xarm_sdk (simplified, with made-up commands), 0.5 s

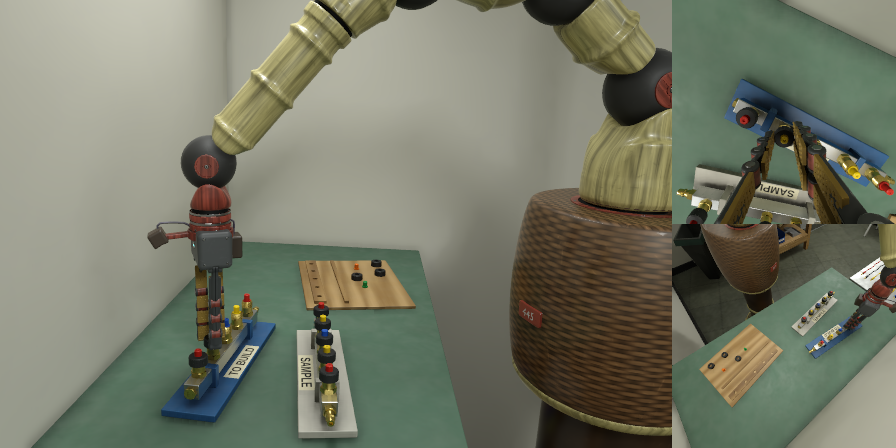R 725 -101 933, 0 0 -100, 10 -100 0, 27. Base. Camera 771 769 1333, -27 -93 -24, -96 27 3
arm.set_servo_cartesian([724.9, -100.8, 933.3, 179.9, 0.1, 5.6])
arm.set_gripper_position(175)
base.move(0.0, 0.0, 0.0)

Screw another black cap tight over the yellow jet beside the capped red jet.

arm.set_servo_cartesian([725.4, -101.1, 932.9, 180.0, 0.3, 12.2])
arm.set_gripper_position(272)
base.move(0.0, -0.2, 0.0)
